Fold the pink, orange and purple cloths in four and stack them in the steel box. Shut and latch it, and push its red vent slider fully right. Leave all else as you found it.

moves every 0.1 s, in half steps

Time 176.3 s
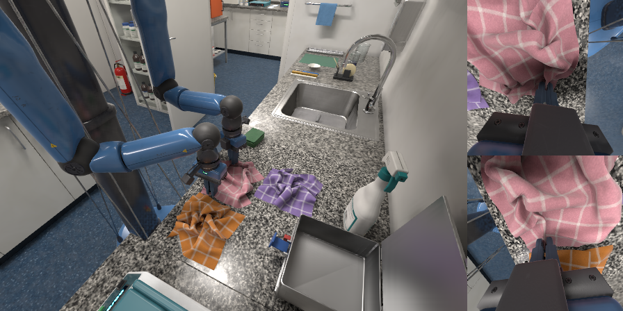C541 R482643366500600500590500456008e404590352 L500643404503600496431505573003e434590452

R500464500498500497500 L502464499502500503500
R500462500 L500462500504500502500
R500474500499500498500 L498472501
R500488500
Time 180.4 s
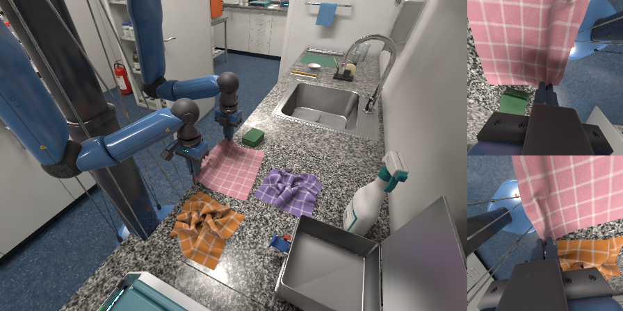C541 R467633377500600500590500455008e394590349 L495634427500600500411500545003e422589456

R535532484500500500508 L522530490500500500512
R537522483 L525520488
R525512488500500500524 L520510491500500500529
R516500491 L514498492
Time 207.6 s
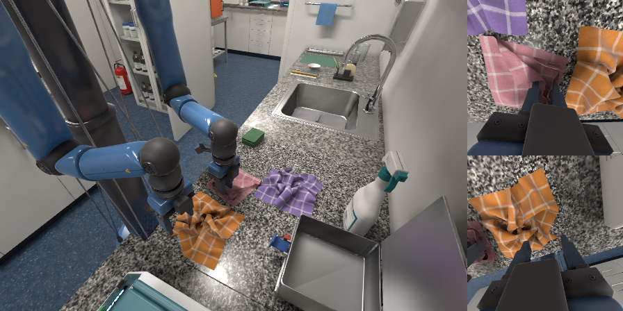C541 R464628329500600500439500421061e390590352 L493641368500600500436500423030e448588434

L489500485
L485500483
L482496478
L480492474500500500513
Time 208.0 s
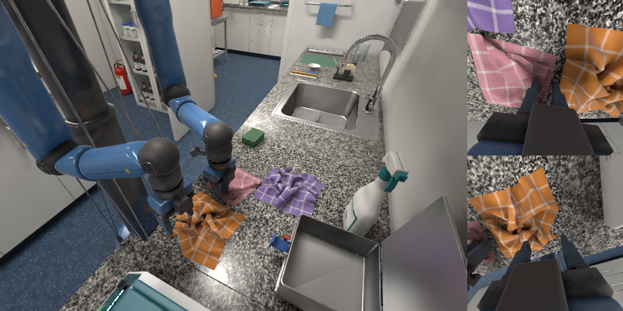C541 R464628329500600500439500421061e390590352 L489641363500600500436500423036e448588432

L483474480
R502500503 L492456491500502500509
R511500515 L512454512500518500500
R523498528500502500500 L529460534500538500504
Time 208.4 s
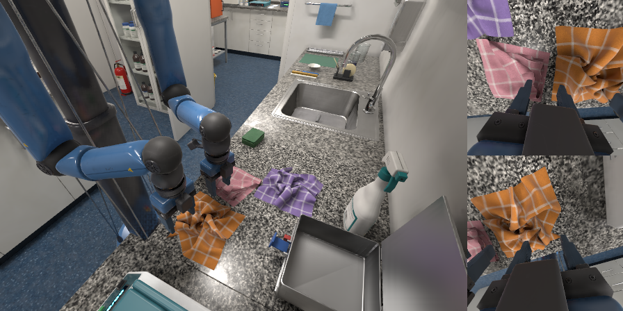C541 R465628331500600500439500421061e391590352 L490632363500600500429500429056e448587430

R535498544 L547472556500558500500
R545500557 L563482572500574500504
R550500561500502500500 L569488578500580500500
R551498563 L569488578500582500504
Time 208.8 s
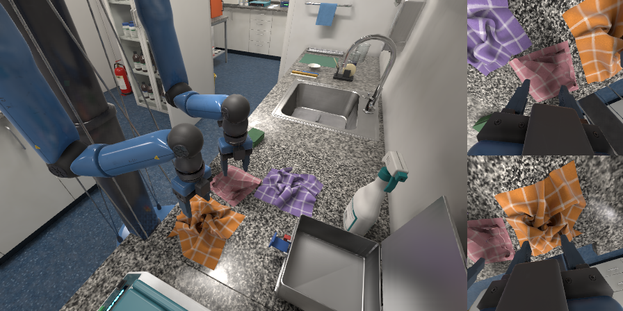C541 R475628343499600499438499422061e398590350 L503628379500600499403500477064e450588435

R550498561 L568488576500582500500
R549500560502502499500 L568488576502582499504
R549500560 L568486576502582499500
R546498559 L567486575502580499500
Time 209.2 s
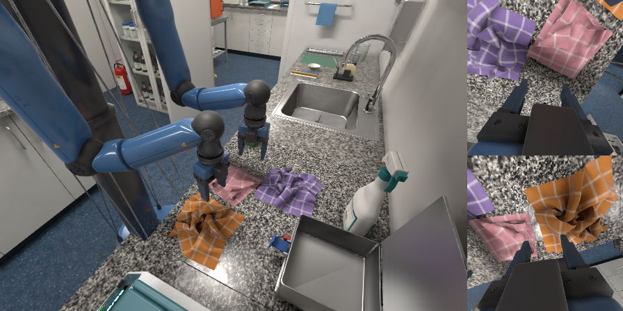C541 R486628356500600500437500422061e408590351 L518625395500600499408500539068e453588438

R538498550 L554490561502564499500
R527500535 L537494543502546499500
R515500517502502499500 L519496521500526500500
L504498507500508500503
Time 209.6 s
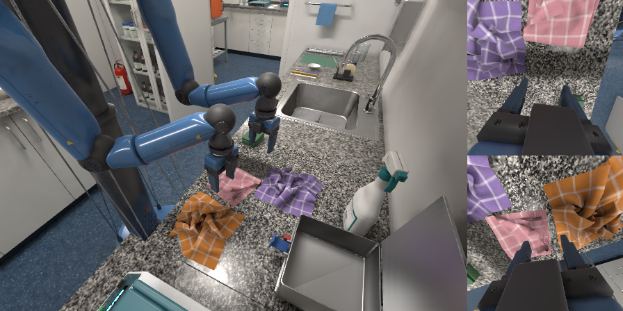C541 R492628363500600500436500423061e415589353 L525624404499600499423500564068e457587439

R499498498500500500500
hold
hold
hold
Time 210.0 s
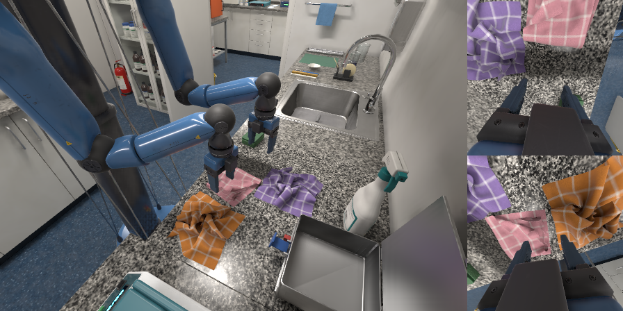C541 R491628363500600500436500423061e415588353 L525624404500600500423500564071e457587439

hold
hold
hold
hold
hold
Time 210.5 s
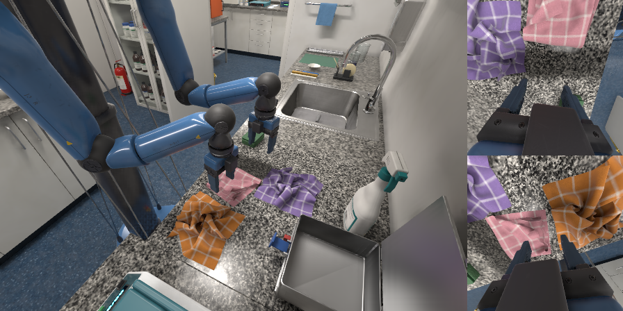C541 R491628363500600500436500423061e415588353 L525624404500600500423500563071e457587439

R523506516489468504500 L502500520500490500500
R546514531477436509500 L505500541499480498500
R555516540473426509500 L507500552499476498500
R553516539475430508500 L506500550498476497500
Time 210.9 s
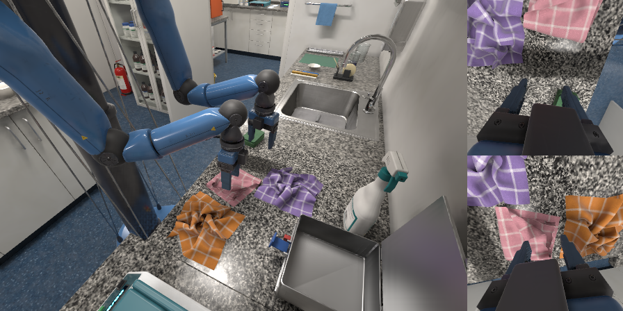C541 R499631368497599486470485406061e424586357 L526624410500600499416501554071e455588442

R541520531481444507500 L502500538499482498500
R527528519486462504500 L500498523500488500500
R512534505494480501500 L499498510502494499500
R501534495
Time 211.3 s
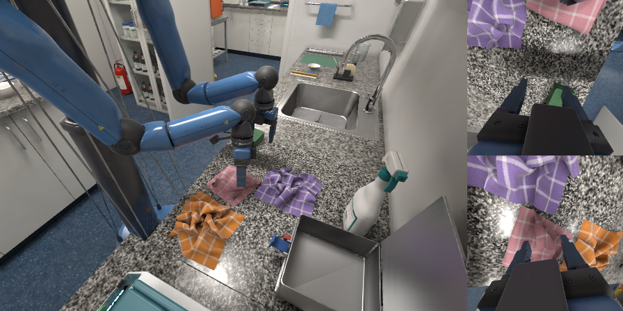C541 R506637373500597474501474403061e431583362 L526624417502600499411502545071e454589444

R499524487
R501510481
R500496477
R501490474
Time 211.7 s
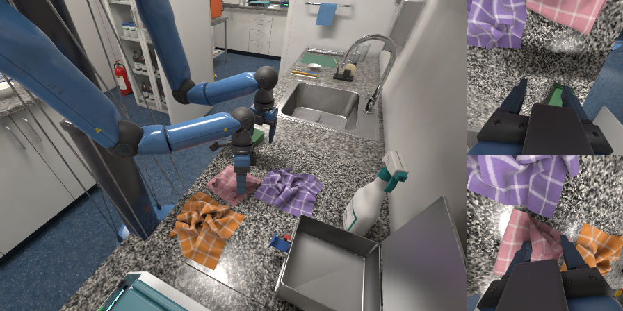C541 R506639368500597474501474403061e430583360 L526624417502600499411502545071e453589444

R502490471
R502490468
R503494466
R503500466
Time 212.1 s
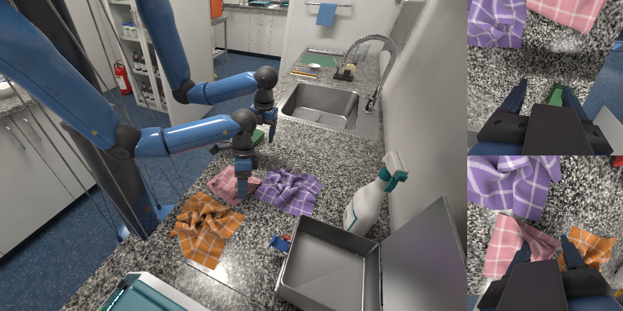C541 R507638362500597475501475403061e429584358 L526624417502600499411502545071e453589444

R501506467
R499508466
R497508467
R497506467
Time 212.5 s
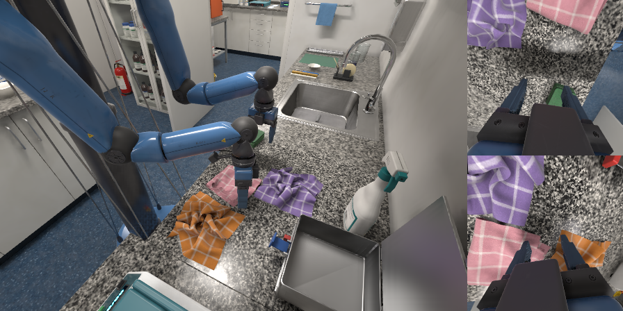C541 R507639354500597475501475403061e428584356 L526624417502600499411502545071e453589444

R494500469
R490492471
R489474481500502500500
R487458494502510499503
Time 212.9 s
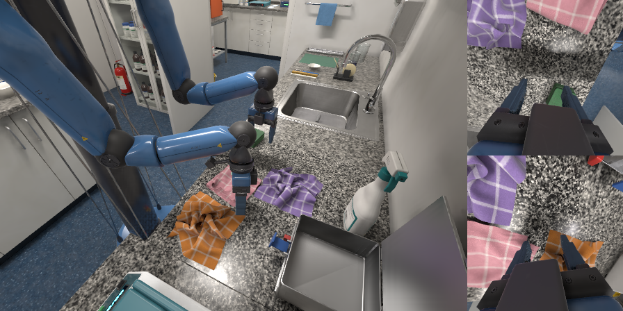C541 R505637348500597475500475403061e426585354 L526624417502600499411502545071e453589444

R478460518510530497500
R465472539519552493507
R455478549523566491500
R452482553525570492507
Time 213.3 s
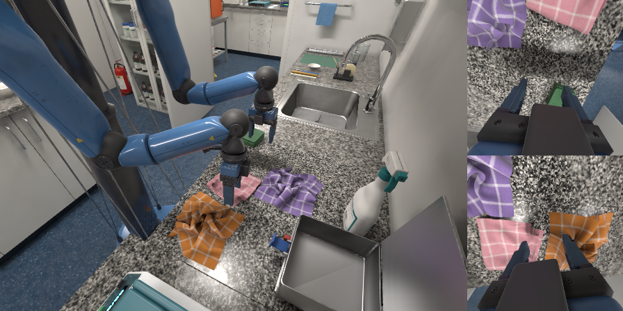C541 R498630355498599487465487407068e421587353 L526624417502600499411502545071e453589444

R459488545522558494500
R472492532516542495500
R485496518508524498500
hold
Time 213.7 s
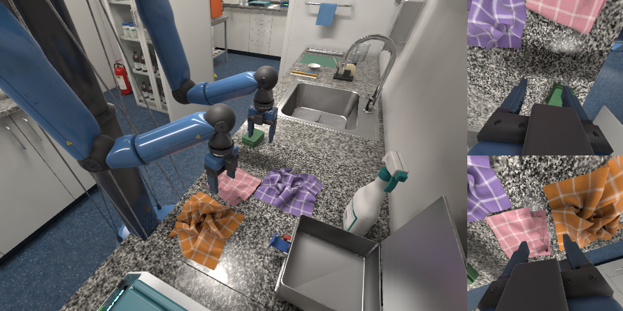C541 R491628363500600500436500423070e415588353 L526624417502600499411502545071e453589444

hold
hold
R522504494502498499488 L468510472488500507479
R542510489502496499477 L435518443476500514460
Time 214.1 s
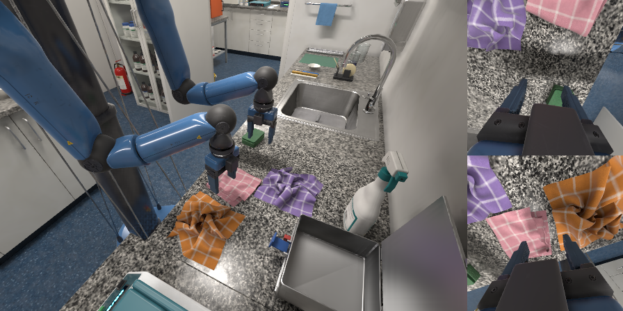C541 R493628362500600500437500423070e416588353 L524625414500600496411502545071e452589444

R550512487 L424522433471500514460
R549512488502498499466 L426522432470500515460
R551512489503498498500 L424522433471500517500
R549514488501498497472 L427522434471500517460
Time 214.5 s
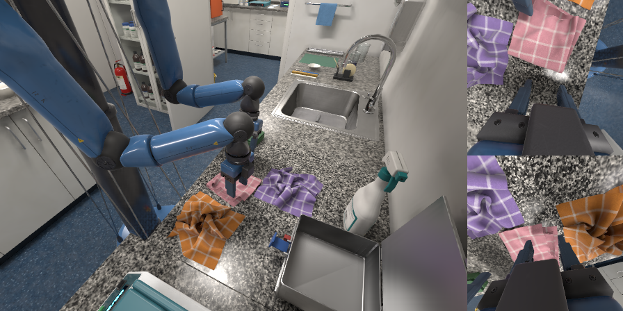C541 R505631359500600502438502422044e426585352 L507630400488596475410500545046e443590447

R539520491501498497500 L440526445475500512460
R526528494 L456530461482500508469
R514536496 L476534479
R503540498 L493534492497500502500
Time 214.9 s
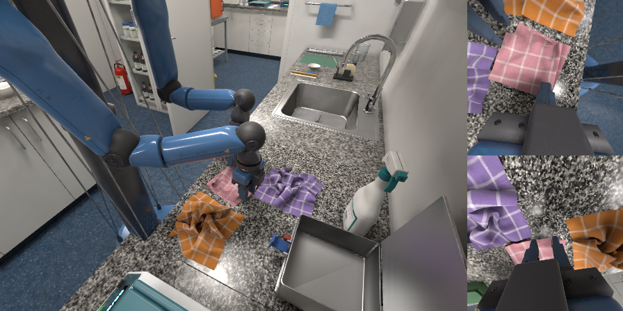C541 R511638358501600502439503421030e431584352 L497637391482591463410500544000e437590450

R500536500 L500530500
R498530501 L501522502
R498518501 L498514501
R500508500498498501492
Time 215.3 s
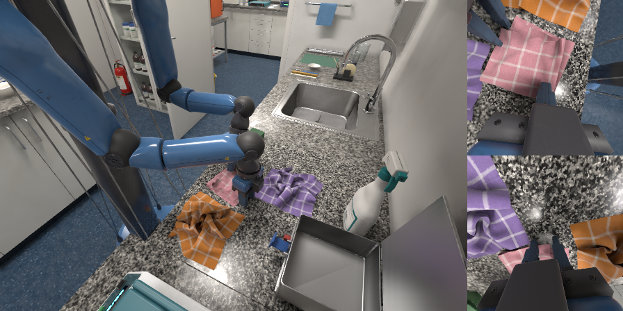C541 R511644358501600502439503421030e430584352 L497642391481590462410500544000e437590450

R501506502 L500502500
R502506503498500501490
R502506503498502501490
R502506503498500501490
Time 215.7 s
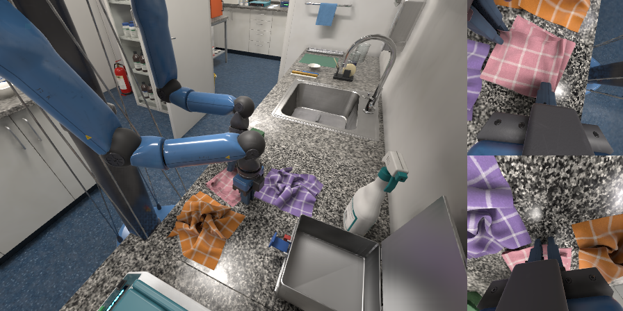C541 R512644359501600502439502421012e431583352 L497642391481590462410500544000e437590450

R502506503500500500494
R502506503500500500495
R501506502
R502506503
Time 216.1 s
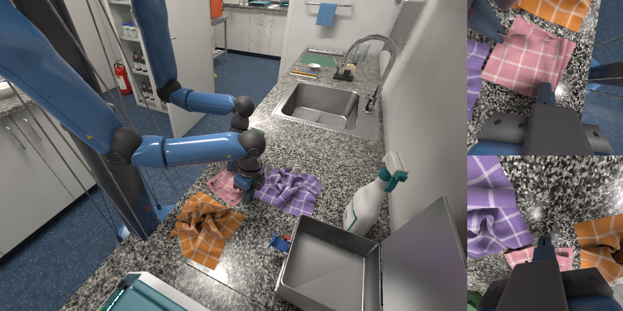C541 R512644359501600502439502421002e432583353 L497642391481591462410500544000e437590450

hold
hold
hold
R500504500
R500494500
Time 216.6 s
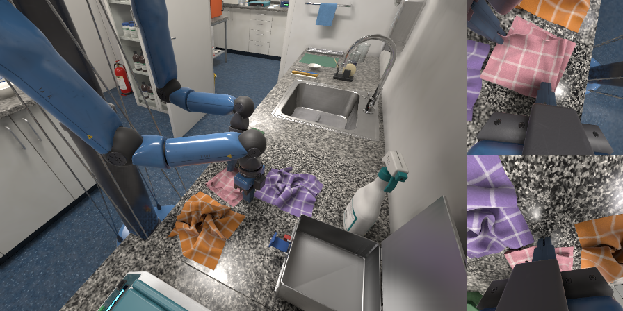C541 R512643360501600502439502421002e432583353 L497642391481591462410500544000e437590450

R500484500
R500476500
R500474500
R500484500
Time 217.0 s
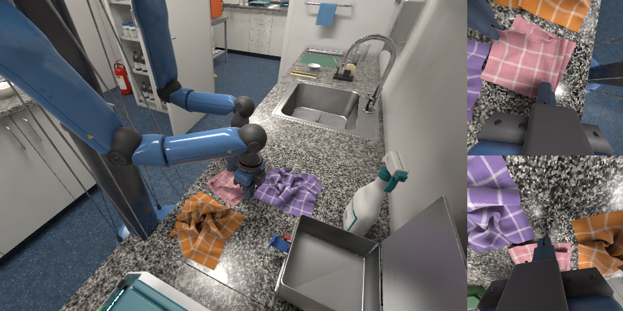C541 R512639360501600502439502421002e432583353 L497642391481590462410500544000e437590450

R500494500
hold
hold
R488486507499504503500
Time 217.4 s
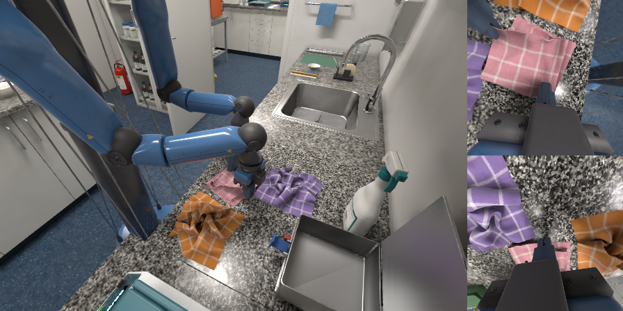C541 R512638360501600501439502421002e432583353 L497642391481591462410500544000e437590450

R474472515498508504500
R464472518498510501500
R461480516498510501500
R467490507500510500500
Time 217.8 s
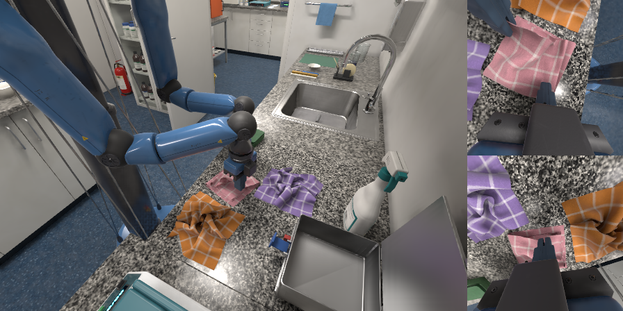C541 R504633363500600500433500426002e426585354 L497642391481590462410500544000e437590450

R476504498500510500500
R490518487501508502500
R501528481501506502500
R508530482500504500500
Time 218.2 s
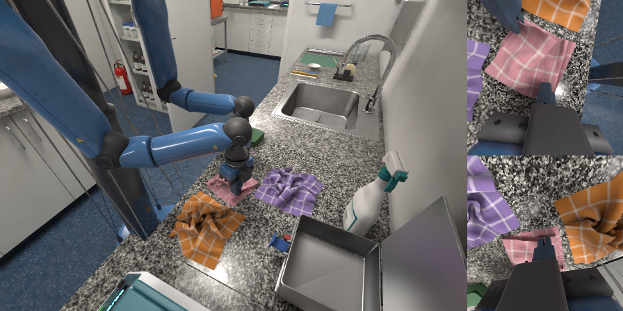C541 R502637361500600500429500430002e423586353 L497642391481591462410500544000e437590450

R509526483
R509520488
R507514492
R504508495
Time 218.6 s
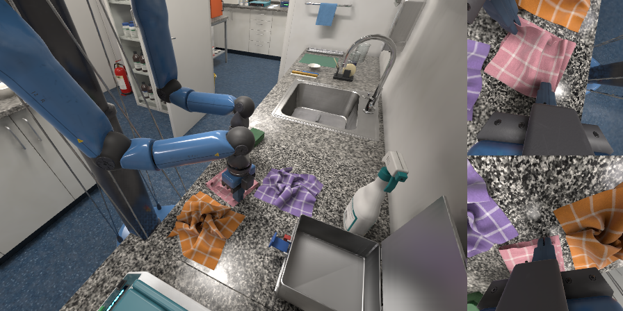C541 R504641358500600500429500430002e424586352 L497642391481591462410500544000e437590450

hold
hold
hold
R497500499500500500514
R495502496500500500520
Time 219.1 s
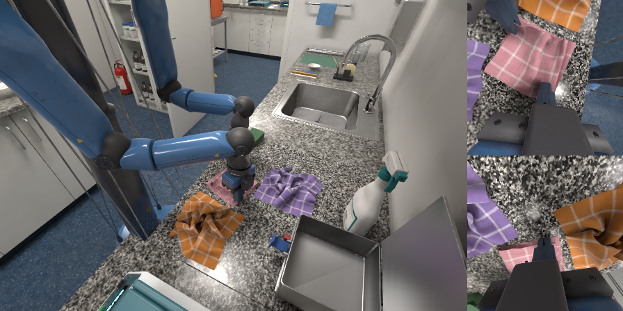C541 R504641358500600500429500430002e424586352 L497642391481591462410500544000e437590450

R494502494
R493502492500500500524
R491500492
R487500489
